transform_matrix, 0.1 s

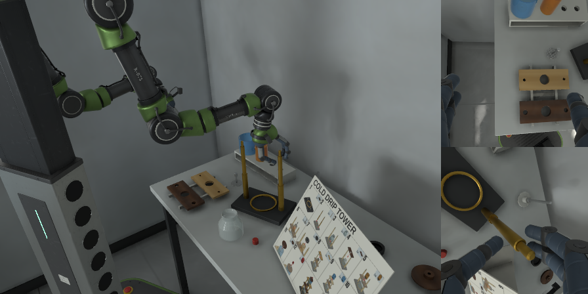R 413 -541 975, 30 -31 -90, 63 -65 43, 27, tips 0 -23 145, 12 21 147, -12 22 147. L 523 -57 998, 28 -29 -91, -59 -80 7, 126, tips 0 75 145, 12 -74 147, -12 -74 147. Base. Camera -689 -975 1690, 75 45 -48, 47 -88 -10
right matrix: 0.719 0.627 0.300 0.413 0.695 -0.648 -0.311 -0.541 -0.001 0.432 -0.902 0.975; gripper: 0.027; thumb: 0.000 -0.023 0.145; index: 0.012 0.021 0.147; middle: -0.012 0.022 0.147
left matrix: 0.754 -0.593 0.284 0.523 -0.522 -0.802 -0.289 -0.057 0.399 0.070 -0.914 0.998; gripper: 0.126; thumb: 0.000 0.075 0.145; index: 0.012 -0.074 0.147; middle: -0.012 -0.074 0.147
base: 0.000 0.000 0.000

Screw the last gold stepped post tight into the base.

right matrix: 0.155 0.895 0.418 0.412 0.988 -0.139 -0.070 -0.542 -0.004 0.424 -0.906 0.975; index: 0.012 0.021 0.146
left matrix: 0.754 -0.592 0.283 0.524 -0.522 -0.803 -0.289 -0.057 0.398 0.070 -0.915 0.998
